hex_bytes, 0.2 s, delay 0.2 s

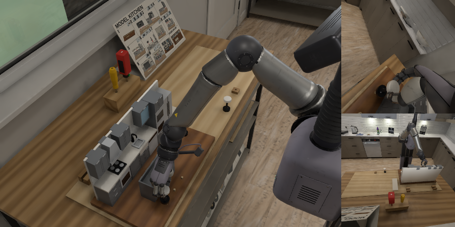R -54 874 571, -1 100 3, -48 2 -88, 26, tips 13 19 104, 20 57 105, 6 58 105, -8 36 47. Base. Camera 993, -3 69 72, 100 4 0

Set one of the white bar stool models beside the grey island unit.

805800849800800800DBA800800800800800800800800800800800800800800800
